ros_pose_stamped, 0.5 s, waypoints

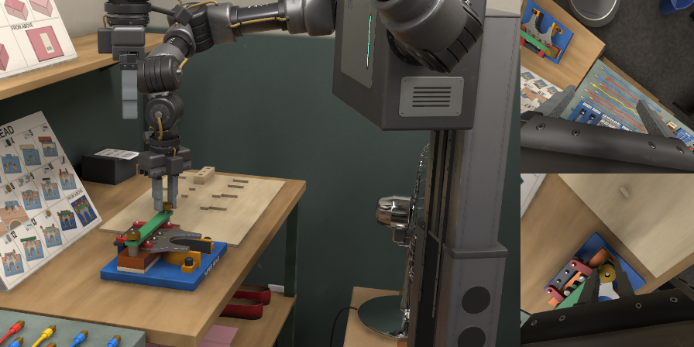R 496 -182 105, 0 0 -100, -82 -57 0, 27. L 572 272 421, 0 0 -100, 0 100 0, 110. Base. Camera 580 1498 665, -17 -95 -28, -99 16 3
right_pose: {position: {x: 0.4958, y: -0.1822, z: 0.1053}, orientation: {x: 0.885, y: -0.466, z: 0.000, w: 0.001}}
right_gripper: {position: 0.0270}
left_pose: {position: {x: 0.5721, y: 0.2718, z: 0.4214}, orientation: {x: 0.000, y: -1.000, z: 0.000, w: 0.001}}
left_gripper: {position: 0.1100}
base: {forward: 0.0000, left: 0.0000, turn_left: 0.000}

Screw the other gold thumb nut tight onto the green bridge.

right_pose: {position: {x: 0.4947, y: -0.1805, z: 0.1050}, orientation: {x: 0.530, y: -0.848, z: 0.000, w: 0.001}}
right_gripper: {position: 0.0000}
left_pose: {position: {x: 0.5716, y: 0.2720, z: 0.4215}, orientation: {x: 0.000, y: -1.000, z: 0.000, w: 0.001}}
